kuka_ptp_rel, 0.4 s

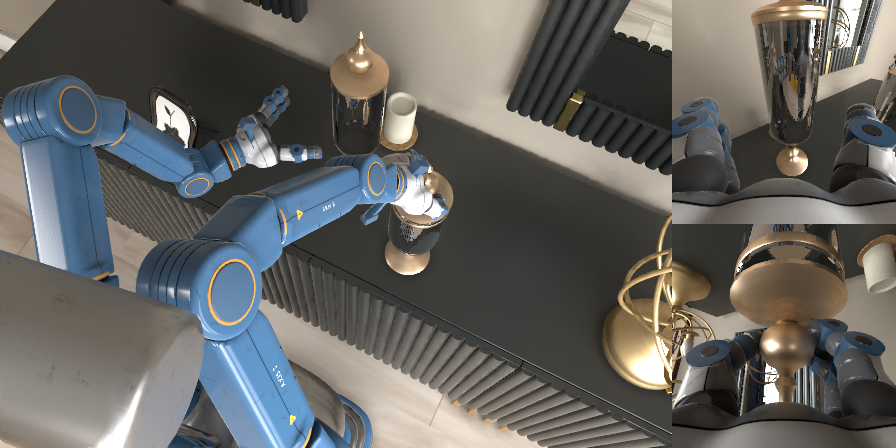R joints -75 53 -72 116 -3 17 -38, 517 -121 1157, 57 -34 -75, 52 86 0, 36, tips 0 -29 115, 15 29 117, -16 29 117. L joints 27 45 5 121 -59 -68 84, 555 162 1092, 83 -56 0, -56 -83 0, 115, tips 0 72 115, 15 -71 117, -15 -70 118. Torso joints 280. Camera 40 -218 2052, 35 20 -91, 47 -88 -1

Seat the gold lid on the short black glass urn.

R: PTP_REL {A1 1.13, A2 1.25, A3 1.23, A4 0.46, A5 0.42, A6 -1.73, A7 0.65}
R: GRIP(21.1)
L: PTP_REL {A1 0.00, A2 -0.02, A3 0.00, A4 0.05, A5 0.01, A6 -0.02, A7 -0.03}
